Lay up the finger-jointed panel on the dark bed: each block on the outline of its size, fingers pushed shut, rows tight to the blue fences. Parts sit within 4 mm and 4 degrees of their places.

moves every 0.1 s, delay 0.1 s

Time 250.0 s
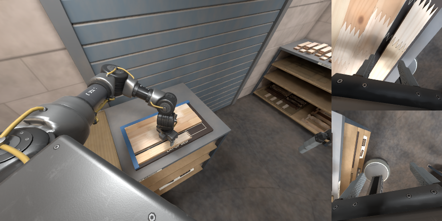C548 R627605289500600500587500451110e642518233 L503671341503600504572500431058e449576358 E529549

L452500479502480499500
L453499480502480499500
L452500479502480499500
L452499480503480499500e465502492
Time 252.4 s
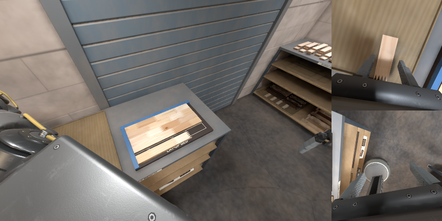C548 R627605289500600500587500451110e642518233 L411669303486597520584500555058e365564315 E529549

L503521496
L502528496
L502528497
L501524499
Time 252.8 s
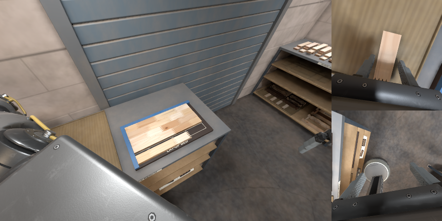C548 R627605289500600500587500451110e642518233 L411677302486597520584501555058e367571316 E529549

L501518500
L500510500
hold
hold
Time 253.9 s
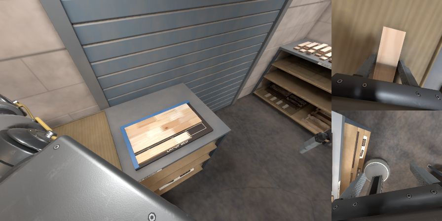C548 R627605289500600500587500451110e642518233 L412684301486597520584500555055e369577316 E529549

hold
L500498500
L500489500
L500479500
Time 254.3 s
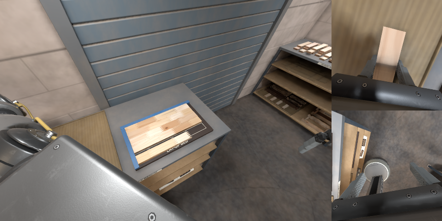C548 R627605289500600500587500451110e642518233 L412683301486597520584500555047e369577316 E529549

L500471500
L500469500
L500479500
L500492499
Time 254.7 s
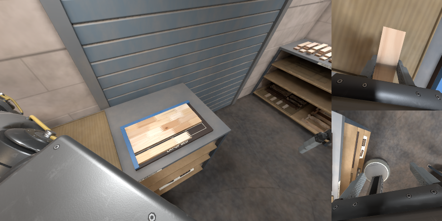C548 R627605289500600500587500451110e642518233 L412672302487597520584500555047e366569316 E529549

hold
hold
hold
L510501503500503500500
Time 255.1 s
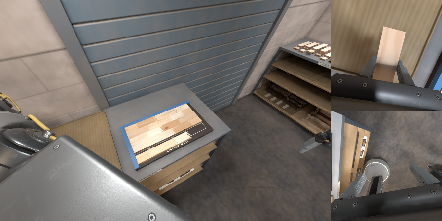C548 R627605289500600500587500451110e642518233 L412671301486597520584500555047e366567315 E529549

L520501507500506499500e515514518
L525501510500508499500e529522532
L524500512500508500500e545526545
L521500511500507501500e560527554
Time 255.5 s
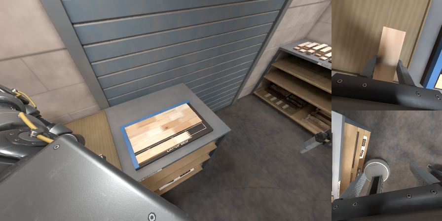C548 R627604289500600500587500451110e643517233 L420671304490597521588499548047e371572322 E529549

L523500513500508501500e580523560
L528501516500510502500e597519563
L533501520501512502500e602510554
L540500523501514501500e589499537
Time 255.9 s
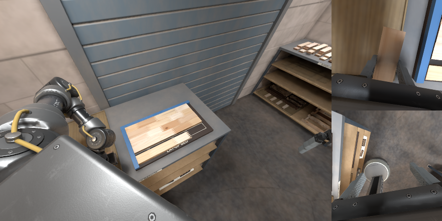C548 R627605289500600500587500451110e643518233 L431672309492597522593499536047e400582344 E529549

L547500524500516501500e566493523
L552500524500517501500
L553500524500518500500
L553500524500518499500
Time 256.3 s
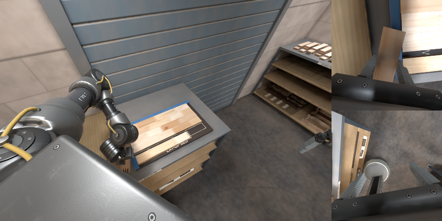C548 R627605289500600500587500451110e642518233 L450671319496597524599501514047e429580355 E529549

L554500524500518499500
L555499525500517499500
L554499524500517500500
L554499524500517500500e522490505
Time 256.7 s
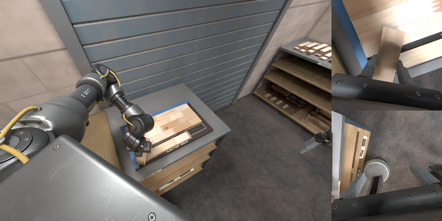C548 R627605289500600500587500451110e642518233 L472672329502597524599500489047e437577357 E529549

L554499524500518500500e524491503
L553499524500518499500e521492502
L552499524500517499500
L552500524500517499500
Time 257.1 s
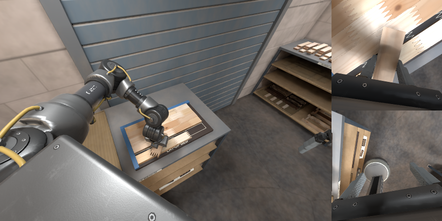C548 R627605289500600500587500451110e642518233 L494672339508597523594500465047e447573359 E529549

L553500524500518499500
L554499525500518500500
L553499525501518500500
L553499525501517500500e535495495
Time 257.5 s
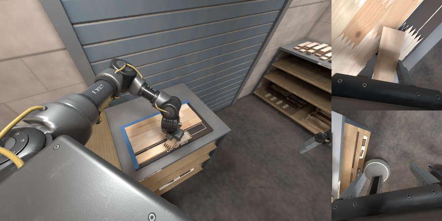C548 R627605289500600500587500451110e642518233 L513672347513597520584500446047e457572358 E529549

L553499524501517499500e535494494
L553499524500518499500
L553499524500518499500
L551499524500517500500
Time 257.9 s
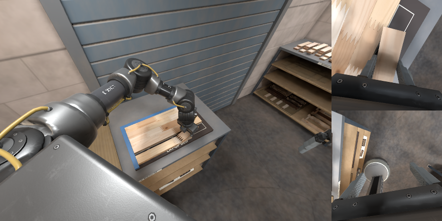C548 R627605289500600500587500451110e642518233 L537672358518597516566500425047e472570355 E529549

L546499521501515500500
L538499517501512500500
L528500513501509500500
L517500508500506499500
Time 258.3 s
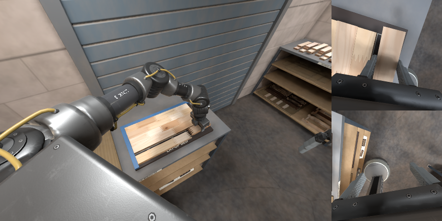C548 R627605289500600500587500451110e642518233 L555671366521597512550500413047e488571349 E529549

L507499504
hold
hold
hold
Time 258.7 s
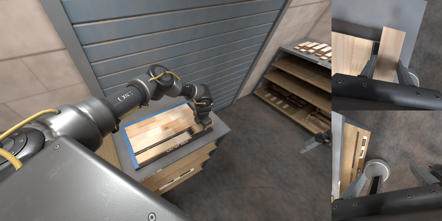C548 R627605289500600500587500451110e642518233 L558671368522597511546500411047e492571346 E529549

L499508499
L498515499501500501500
L496520498
L495518498
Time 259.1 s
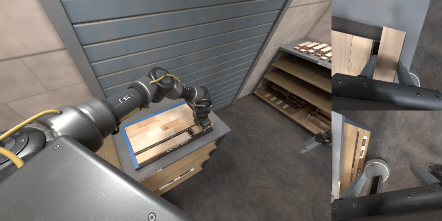C548 R627605289500600500587500451110e642518233 L558675368521597512546501411047e493573346 E529549

L493514496
L490509494
L489503494
L487501494499500501500
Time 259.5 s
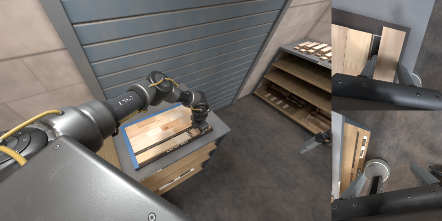C548 R627605289500600500587500451110e642518233 L555680366521597512546501411047e491577345 E529549

L488501494
L489501495499500502500
L491501495
hold
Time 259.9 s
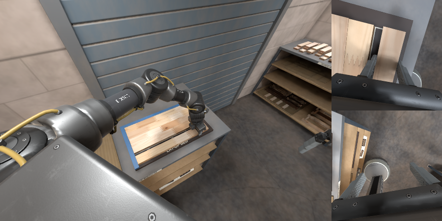C548 R627605289500600500587500451110e642518233 L551680364521597512546500411047e487576348 E529549

hold
L494501498
L493501497499500501500
hold
hold
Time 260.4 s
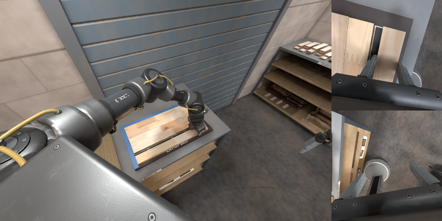C548 R627605289500600500587500451110e642518233 L550680364521597511546500411047e486576348 E529549

L493501497
hold
hold
L492501496
L492501496499500502500
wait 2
L495502498500500501500
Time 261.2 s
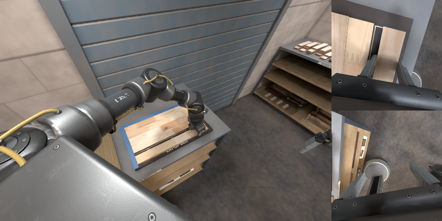C548 R627605289500600500587500451110e642518232 L550680364521597511547500411047e485576348 E529549

L498502499500500500510
L499502499500500500507
hold
hold
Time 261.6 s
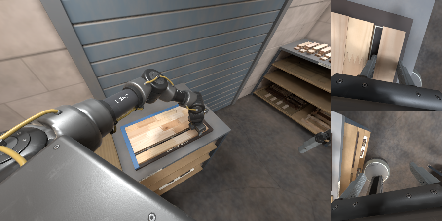C548 R627605289500600500587500451110e642518233 L551680364521597511546500411054e487576348 E529549

L500498501
L500490501
L500481498
R500499499 L494477490499500501500
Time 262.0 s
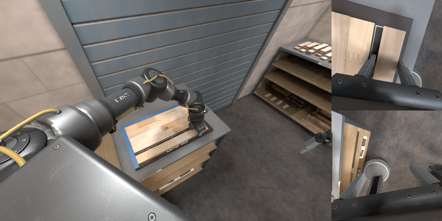C548 R627605289500600500587500451110e642518233 L551678364521597512547500412054e486576348 E529549

L486479480498500504500
L477487469497500506500e492484507
L471496458495500508500
L466503453495500509500
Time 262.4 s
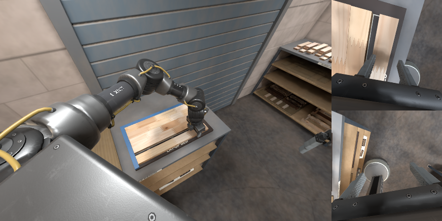C548 R627605289500600500587500451110e642518233 L544671355516598509547500411054e483569352 E529549

L467504453495500509500
L469505456495500509500
L471506461495500508500
L475514473497500506500
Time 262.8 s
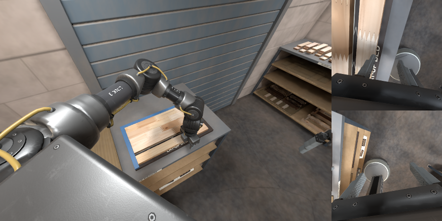C548 R627605289500600500587500451110e642518233 L531673337504600502547500412054e481569353 E529549

L479520485
L484519498
R499500501 L486513506
L489506513
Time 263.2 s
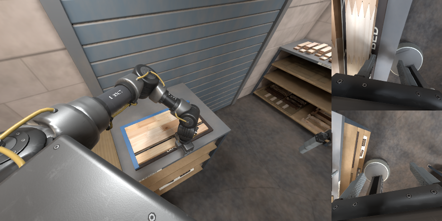C548 R627605289500600500587500451110e642518233 L523680332500600501547501412054e478574352 E529549

L491502514
L495500510
hold
L500500501
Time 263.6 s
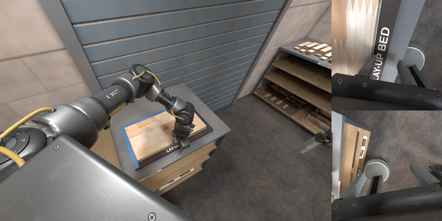C548 R627605289500600500587500451110e642518233 L520681336500600500547500412054e474575354 E529549

hold
R500500500
hold
L499500503
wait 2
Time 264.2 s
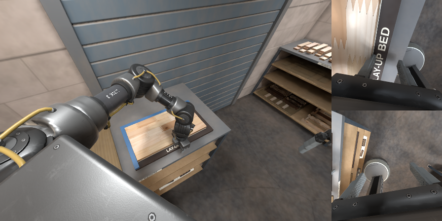C548 R627605289500600500587500451110e642518233 L520681336500600500547500412053e474575354 E529549

L499500503
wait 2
L500499500
L501496498
L502489497
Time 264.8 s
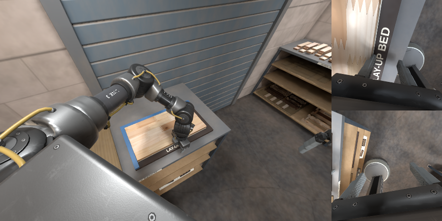C548 R627605289500600500587500451110e642518233 L520680336500600500547500412053e474575354 E529549

L502482496e504485502
L506476492
L511473486500500500540
L520473477499500500540
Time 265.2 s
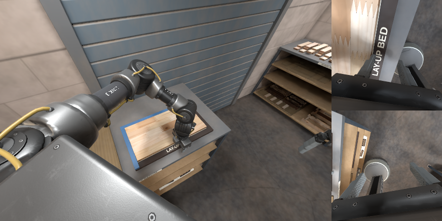C548 R627605289500600500587500451110e642518233 L521674334500600501547501412054e476570354 E529549

L525477471499500501540
L530478466500500501540
L531479464500500500528
L531478463
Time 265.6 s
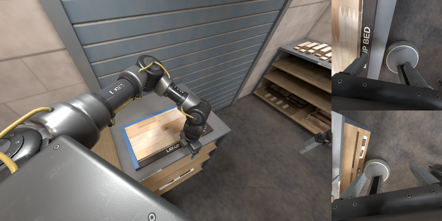C548 R627605289500600500587500451110e642518233 L531664324500600500547500412094e486565351 E529549

L531479464
L528481467
L524484471
L519487479
